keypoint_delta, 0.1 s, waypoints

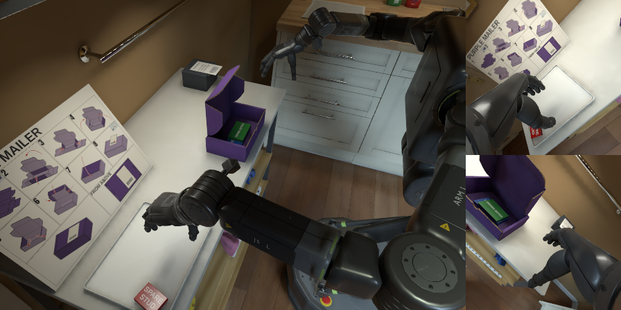R 178 580 1000, -5 100 0, -99 -5 10, 96, tips 15 -9 124, 21 102 125, 4 103 126, -13 103 121, -27 101 104. L -112 596 373, 0 100 0, 85 0 -52, 68, tips 14 -5 125, 21 -88 126, 4 -88 125, -12 -89 122, -28 -91 109. Base. Camera 1539, 1 70 71, 100 -2 0

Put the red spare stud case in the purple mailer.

R500500500496500502504501500t500501500i500500500m499501500r500500500l499501499 L473505453495500498506501498t500501500i500500500m499501500r500501500l500500500 B500500500
